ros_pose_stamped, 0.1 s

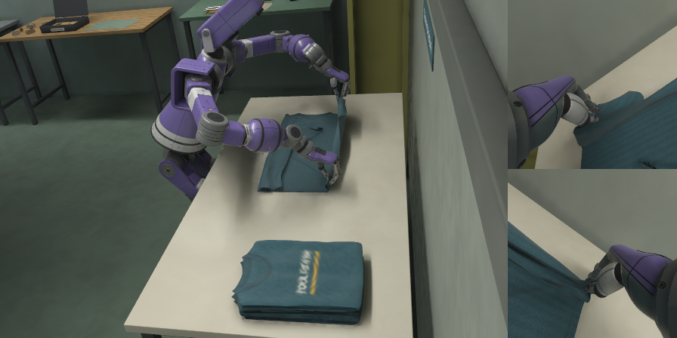R 559 -313 855, 16 0 -99, 99 -1 16, 0, tips 15 37 125, 21 50 126, 4 49 125, -13 47 122. L 559 189 957, 1 0 -100, -100 1 -1, 0, tips 14 -40 125, 22 -50 126, 2 -50 126, -12 -47 122. Base. Camera 754 -1937 1858, -25 83 -50, 97 21 -13
right_pose: {position: {x: 0.5586, y: -0.3129, z: 0.8552}, orientation: {x: 0.708, y: 0.702, z: 0.054, w: 0.057}}
right_gripper: {position: 0.0000}
right_thumb: {thumb_x: 0.0153, thumb_y: 0.0371, thumb_z: 0.1248}
right_index: {index_x: 0.0214, index_y: 0.0503, index_z: 0.1256}
right_middle: {middle_x: 0.0037, middle_y: 0.0490, middle_z: 0.1252}
right_ring: {ring_x: -0.0127, ring_y: 0.0473, ring_z: 0.1218}
left_pose: {position: {x: 0.5586, y: 0.1891, z: 0.9567}, orientation: {x: -0.705, y: 0.709, z: -0.003, w: 0.003}}
left_gripper: {position: 0.0000}
left_thumb: {thumb_x: 0.0137, thumb_y: -0.0399, thumb_z: 0.1248}
left_index: {index_x: 0.0220, index_y: -0.0498, index_z: 0.1255}
left_middle: {middle_x: 0.0016, middle_y: -0.0495, middle_z: 0.1255}
left_ring: {ring_x: -0.0123, ring_y: -0.0469, ring_z: 0.1217}
base: {forward: 0.0000, left: 0.0000, turn_left: 0.000}

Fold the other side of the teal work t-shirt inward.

right_pose: {position: {x: 0.5495, y: -0.3137, z: 0.8562}, orientation: {x: 0.707, y: 0.701, z: 0.062, w: 0.062}}
right_thumb: {thumb_x: 0.0199, thumb_y: 0.0762, thumb_z: 0.1041}
right_index: {index_x: 0.0182, index_y: 0.0258, index_z: 0.1138}
right_middle: {middle_x: 0.0050, middle_y: 0.0382, middle_z: 0.1190}
right_ring: {ring_x: -0.0127, ring_y: 0.0472, ring_z: 0.1218}
left_pose: {position: {x: 0.5257, y: 0.1895, z: 0.9547}, orientation: {x: -0.705, y: 0.709, z: -0.001, w: 0.001}}
left_thumb: {thumb_x: 0.0205, thumb_y: -0.0791, thumb_z: 0.1036}
left_index: {index_x: 0.0177, index_y: -0.0256, index_z: 0.1126}
left_middle: {middle_x: 0.0054, middle_y: -0.0378, middle_z: 0.1191}
left_ring: {ring_x: -0.0123, ring_y: -0.0478, ring_z: 0.1217}
